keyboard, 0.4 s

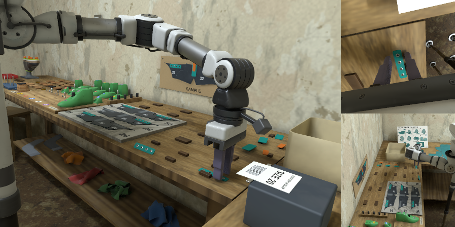R 134 262 523, 0 100 1, -64 1 -77, 28. Base. Camera 280, 1 24 97, 100 -6 0

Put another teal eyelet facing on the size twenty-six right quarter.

> f7 s1 x20
